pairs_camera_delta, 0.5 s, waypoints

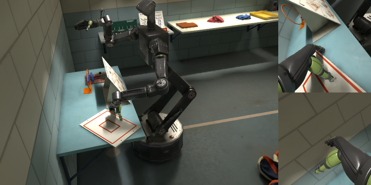R -446 -498 1818, -53 66 -54, -85 -37 38, 96, tips 15 -12 123, 21 106 124, 4 106 125, -13 107 122, -28 104 102. L -151 165 1703, 9 90 43, 38 37 -85, 96, tips 14 12 123, 24 -106 124, 5 -107 125, -10 -40 66, -21 -39 59. Base. Camera 1724, -6 -86 -51

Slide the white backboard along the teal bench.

L: position x=+50 y=-7 z=+7 rotation rx=+0.0 ry=-1.2 rz=-0.7 thumb thumb_x=+6 thumb_y=+1 thumb_z=+0 index index_x=+0 index_y=+0 index_z=+0 middle middle_x=+1 middle_y=+1 middle_z=+0 ring ring_x=+0 ring_y=+0 ring_z=+0 little little_x=-1 little_y=+0 little_z=+0 | base forward=+0 left=+0 turn_left=+0.0
